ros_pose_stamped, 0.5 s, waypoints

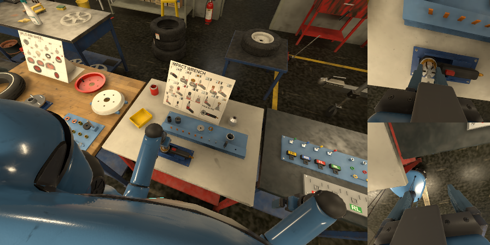R 292 -366 961, 0 0 -100, 0 -100 0, 94. L 403 260 919, 20 -1 -98, -1 -100 0, 32. Base. Camera 90 35 1708, 52 18 -83, 34 -94 1
right_pose: {position: {x: 0.2915, y: -0.3656, z: 0.9608}, orientation: {x: 1.000, y: 0.000, z: 0.000, w: 0.001}}
right_gripper: {position: 0.0940}
left_pose: {position: {x: 0.4031, y: 0.2603, z: 0.9194}, orientation: {x: 0.995, y: -0.007, z: 0.099, w: 0.002}}
left_gripper: {position: 0.0322}
base: {forward: 0.0000, left: 0.0000, turn_left: 0.000}

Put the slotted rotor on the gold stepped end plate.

right_pose: {position: {x: 0.2913, y: -0.3661, z: 0.9605}, orientation: {x: 1.000, y: 0.000, z: 0.001, w: 0.002}}
left_pose: {position: {x: 0.4029, y: 0.2603, z: 0.9200}, orientation: {x: 0.995, y: -0.007, z: 0.098, w: 0.000}}
left_gripper: {position: 0.0472}
base: {forward: 0.0001, left: 0.0002, turn_left: 0.000}
